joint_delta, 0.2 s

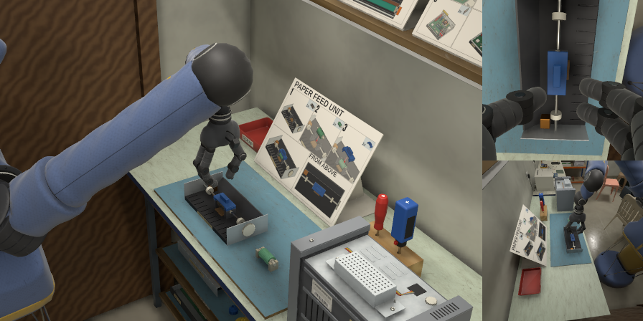R joints 134 29 -126 116 -62 29 -3, 676 -138 904, 0 1 -100, -100 10 0, 35, tips 0 -30 176, 15 28 177, -15 28 177. Torso joints 466. Camera -227 -1510 1971, 49 69 -53, 82 -58 0

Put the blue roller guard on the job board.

R500503496500499498488505t500498501i500503500m500503500
